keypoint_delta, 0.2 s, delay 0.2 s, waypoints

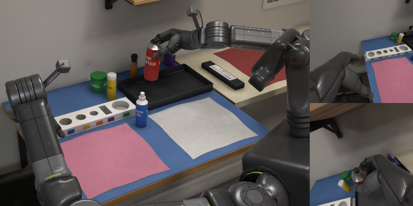R 38 705 1441, -81 57 -12, -15 0 99, 42, tips 15 18 124, 24 74 125, 7 75 125, -10 42 57, -22 41 52. L -224 689 986, 33 89 31, 69 -1 -72, 96, tips 15 12 123, 21 -106 124, 4 -106 125, -13 -107 122, -28 -104 102. Base. Camera 880, 3 53 85, 100 -5 0

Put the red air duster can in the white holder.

R423482434508501494502502464t502518497i499491498m500491497r500501499l500500499 L500500500 B500500500
